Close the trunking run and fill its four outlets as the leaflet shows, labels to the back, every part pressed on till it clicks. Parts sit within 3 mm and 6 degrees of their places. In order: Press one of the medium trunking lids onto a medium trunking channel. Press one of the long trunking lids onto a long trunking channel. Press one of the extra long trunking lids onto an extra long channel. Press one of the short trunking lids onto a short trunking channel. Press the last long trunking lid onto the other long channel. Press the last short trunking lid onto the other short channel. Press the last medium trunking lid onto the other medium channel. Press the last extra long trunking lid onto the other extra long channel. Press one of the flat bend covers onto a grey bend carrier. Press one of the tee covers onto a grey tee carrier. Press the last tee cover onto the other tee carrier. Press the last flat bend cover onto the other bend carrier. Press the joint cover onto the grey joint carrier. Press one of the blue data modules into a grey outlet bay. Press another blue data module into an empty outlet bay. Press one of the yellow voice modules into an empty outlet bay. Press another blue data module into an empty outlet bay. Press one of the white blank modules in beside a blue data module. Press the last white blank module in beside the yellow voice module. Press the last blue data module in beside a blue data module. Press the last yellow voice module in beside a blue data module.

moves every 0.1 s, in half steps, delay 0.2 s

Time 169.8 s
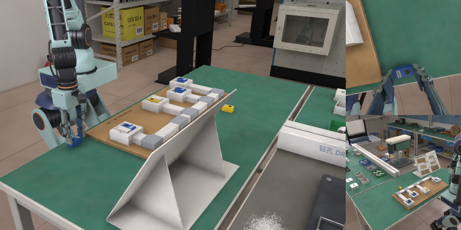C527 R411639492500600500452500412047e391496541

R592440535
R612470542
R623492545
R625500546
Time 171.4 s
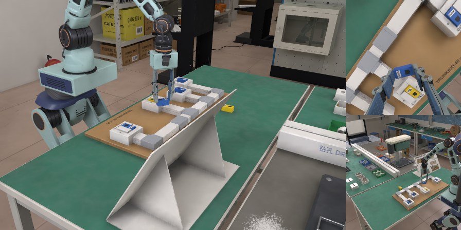C527 R490624550500600500403500477047e428494564

R538500626500572500500
R537500624500564500500
R531504611502552499500e528510537
R522512582502536499500
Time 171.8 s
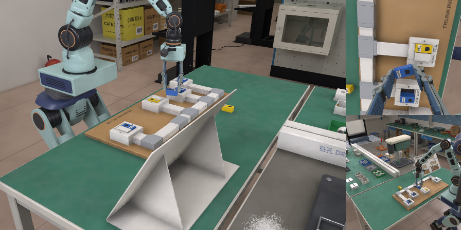C527 R498624577499600499405500531047e435495576

R512512546502520499500
R505506518
hold
hold
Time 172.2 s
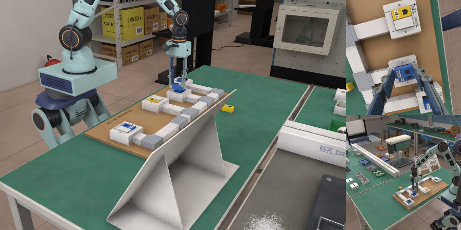C527 R503626593499600500415500552047e439497580

R500500500
R500502500
R500508500
R500514500502500499500
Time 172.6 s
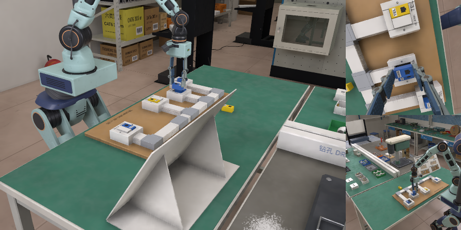C527 R503626593500600500415500552047e439497580

R500522500
R500526500
R500528500
R500528500
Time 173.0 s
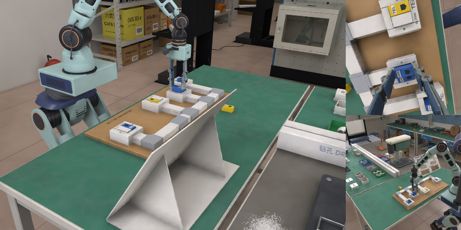C527 R503631592500600501415499552047e442499580

R500526500
R500520500
R500520500500500500500
R500512500
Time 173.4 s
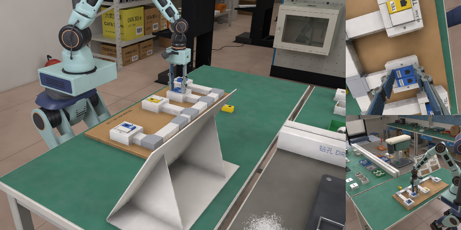C527 R503634592501600500415501552047e444500580

R500500500
R500494500
hold
hold
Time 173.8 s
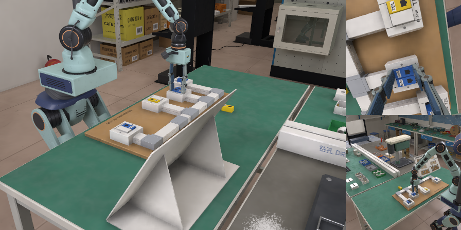C527 R503634592501600500415500552047e443500580

R500494500501500502516
hold
hold
hold
R503498498500500500500
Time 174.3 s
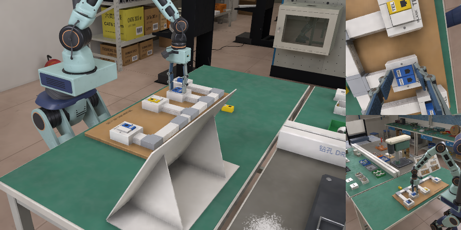C527 R503633592500600500415500552064e443500580

R517486493
R536476486
R567482473500498500500
R595494461500496500500
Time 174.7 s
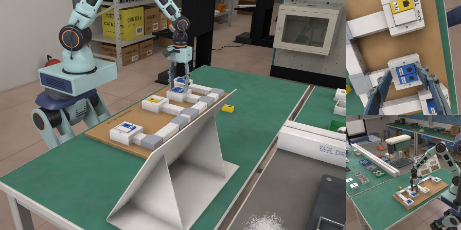C527 R507630591500600500415500552064e443500579

R609500456500496500500e563554473
R610500455500496500500e565560472
R610500455499494498500e565566477
R612502454499494498500
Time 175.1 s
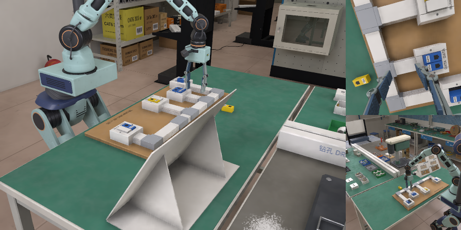C527 R529629582499600501413499550064e456511574

R610502455499496498500
R603502459499496498500
R580508470
R551516480
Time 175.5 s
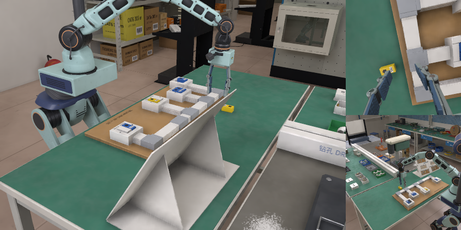C527 R552629572499600500411499546064e470529571

R526510490
R510504497
hold
hold
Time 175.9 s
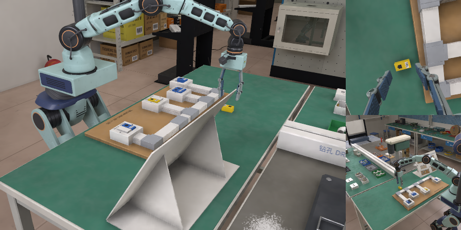C527 R559631569499600500411499546064e475538571

R500524500
R498548501
R498552501
R500538500
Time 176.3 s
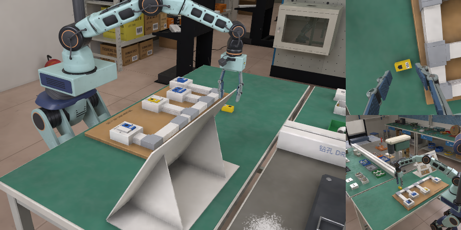C527 R559637569500600500411500546064e475539571

R500520500
hold
hold
hold
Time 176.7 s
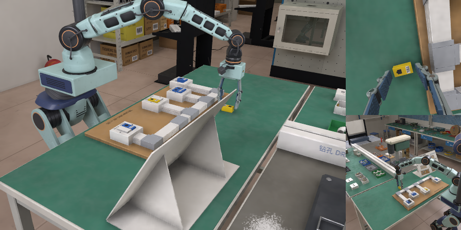C527 R559642569500600500411500546064e476541571

R500500500500500500473
hold
hold
hold
hold
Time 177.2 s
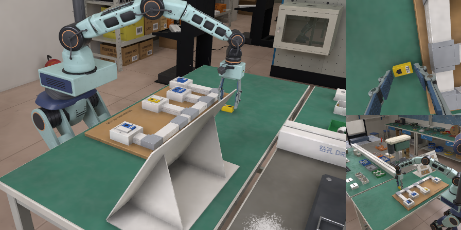C527 R559642569500600500411500546048e476541571

hold
R500494500
R499468503500492500500
R498438508500480500500
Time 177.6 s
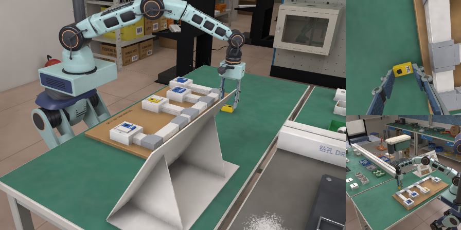C527 R559642569500600500411500546047e476541571

R492424526500458500500
R486432547500436500500
R481454564500426500500e481464506
R479476572501424502500
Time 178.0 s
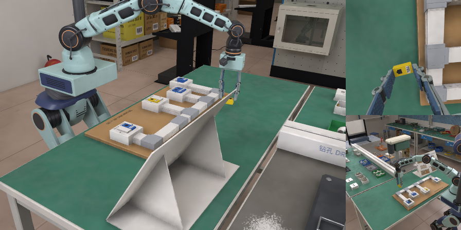C527 R558629573500600500403500524047e472532572

R478492570501424502500
R478498570501424502500
R478500566501426502500
R477500564503424501500
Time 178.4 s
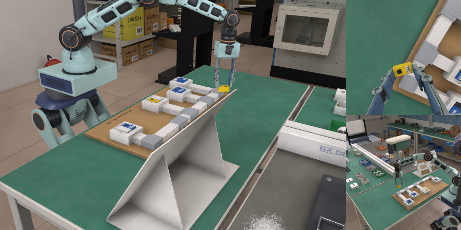C527 R553624588500600500405500467047e470528575

R472500560502424499500
R466498554500426500500
R461500552500426500500
R459500549501426502500e488484491
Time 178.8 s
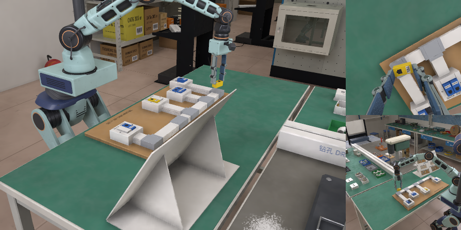C527 R547624602500600500439500421047e468524576

R451498544501424502500e488482486
R448500539501426502500e484482488
R445500536501424502500e481480488
R439500535501424502500e479478487
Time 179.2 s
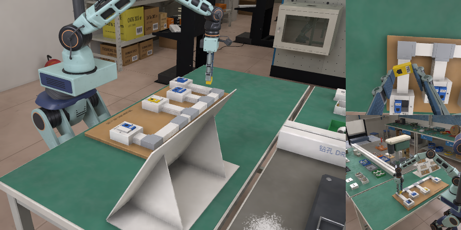C527 R537624612500600500491500400047e465520575

R435500531501426502500e478476485
R429500529500424500500e477476483
R424498528500424500500e475476484
R417500529501426502500e474478487
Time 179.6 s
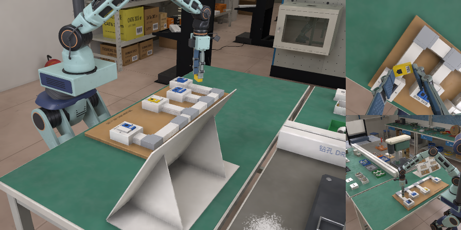C527 R524624620500600500546500411047e460515572

R427508526501442502500e482486492
R446514519501460502500e493494495
R472510511499480503500e499500498
Re502502499
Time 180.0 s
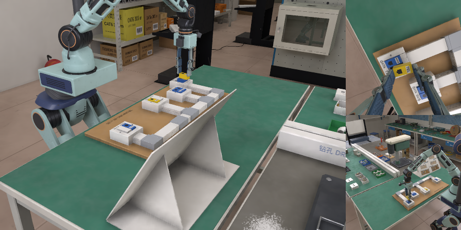C527 R508625625501600500582500443047e455511570

R498500501
hold
hold
hold
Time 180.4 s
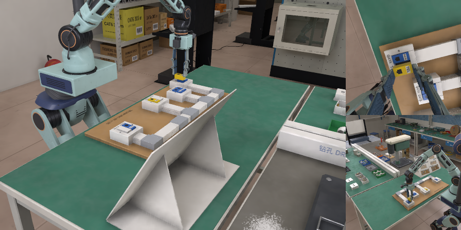C527 R506626626500600500585500448047e456511570

R503506501
R504514500502500499500
R503522501
R500526500
R498528501499500498500
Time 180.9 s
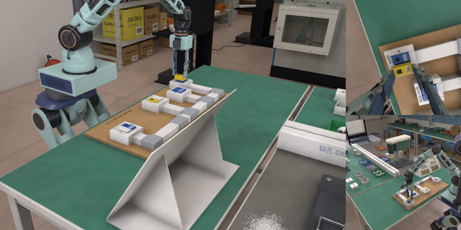C527 R506628626500600500585500448047e457512570

R500528500
R499526498
R502524499
R502522499
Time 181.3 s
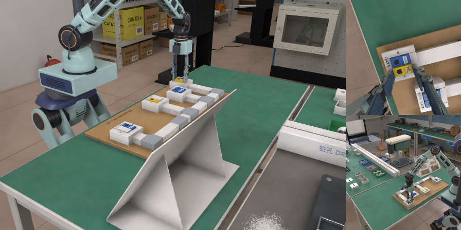C527 R506634626501600500585499447047e459514571

R501520497
R501508497
R502496499
R502494499
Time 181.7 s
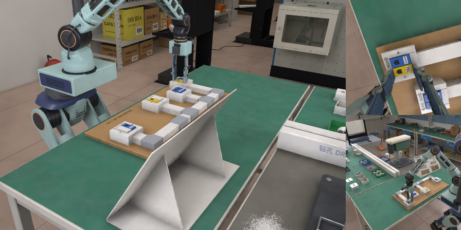C527 R506634626501600500585499447047e459514571

hold
hold
R502494499500500500522
hold
hold
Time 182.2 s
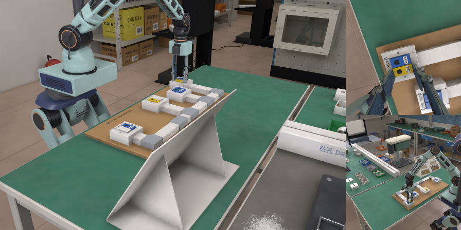C527 R506634626501600500585499447048e458514571

R500498500
hold
hold
R497482499
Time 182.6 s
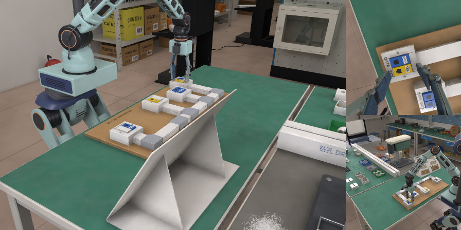C527 R506633626501600500585499447070e458514571

R492452498
R477422492
R461400488e432446481
R453402486
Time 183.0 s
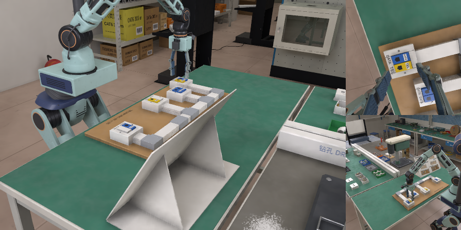C527 R504624626501600501585499448070e452508570

R452426484
R464458489
R483482494
hold
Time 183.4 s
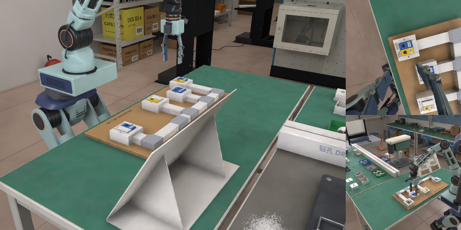C527 R494607623502600501585499448070e437498568

hold
hold
hold
hold
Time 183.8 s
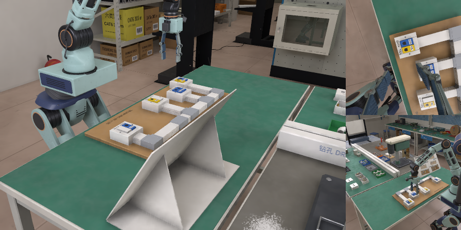C527 R494606623501600500585499448070e437498567

hold
hold
hold
hold
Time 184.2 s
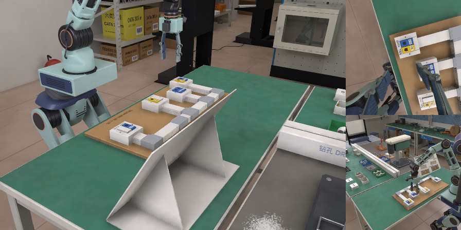C527 R494606623501600500585500448070e437498567

hold
hold
hold
hold
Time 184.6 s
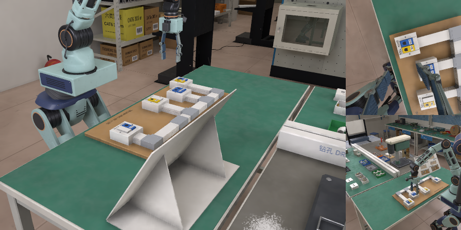C527 R494606623501600500585500448070e437498567

done
